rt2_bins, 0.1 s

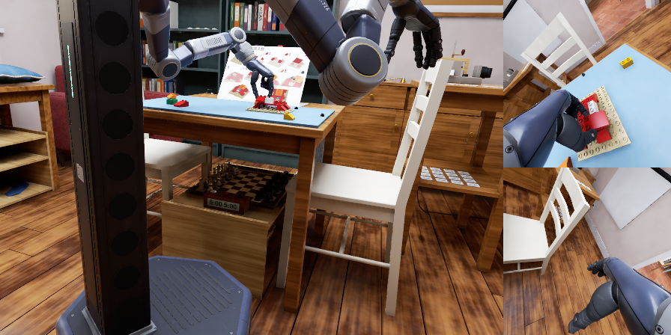R 464 -343 930, 0 0 -100, 97 -26 0, 96, tips 15 -12 123, 21 106 124, 4 106 125, -13 107 122, -28 104 102. L 550 241 785, 3 -3 -100, -61 79 -4, 14, tips 15 -27 124, 15 -67 125, 7 -45 62, -10 -43 56, -22 -42 51. Base. Camera -354 -759 912, 63 72 -30, 76 -64 5

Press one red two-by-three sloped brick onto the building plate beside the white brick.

0 128 128 128 128 128 128 0 128 128 128 128 128 128 128 128 128 128 128 128 128 128 128 127 128 125 129 127 128 255 128 128 128 128 128 128 128 128 128 128 128 128 128 128 128 128 128 128
